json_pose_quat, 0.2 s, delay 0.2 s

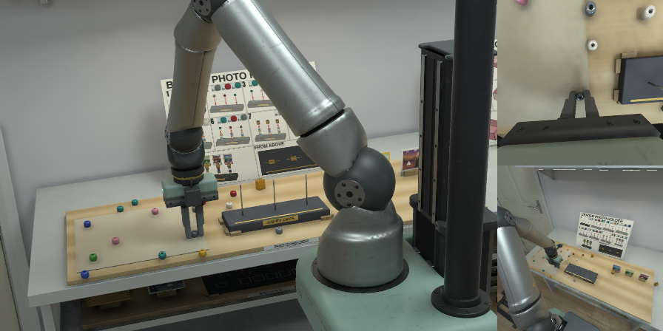R 281 -352 28, 0 0 -100, -100 -3 0, 15. Base. Camera 416 990 682, -18 -92 -36, -97 22 -6
{"arm": {"position": [0.281, -0.352, 0.028], "rotation": [0.002, 0.719, -0.695, 0.000], "gripper": 0.015}, "base": [0.000, 0.000, 0.000]}

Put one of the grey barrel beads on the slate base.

{"arm": {"position": [0.279, -0.353, 0.043], "rotation": [0.002, 0.719, -0.695, 0.001], "gripper": 0.010}}
